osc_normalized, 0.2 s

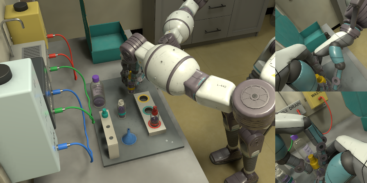R 648 -96 64, 50 71 -50, 82 -57 1, 25, tips 22 35 153, 31 81 154, 7 81 155. L 649 -92 105, 1 -1 -100, -5 100 -1, 14, tips 23 -40 153, 30 -76 155, 6 -72 153. Base. Camera 890 853 901, -20 -71 -67, -96 29 -2

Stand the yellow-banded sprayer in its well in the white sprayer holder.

[0.000, 0.000, 0.000, 0.000, 0.000, 0.000, 0.83, 0.000, 0.000, 0.000, 0.000, 0.000, 0.000, 0.000, 0.000, 0.000, 0.001, 0.002, 0.002, 0.015, 0.003, -0.517, 0.99, 0.000, 0.000, 0.000, 0.000, 0.000, 0.000, 0.000, 0.000, 0.000, 0.000, 0.000, 0.000]
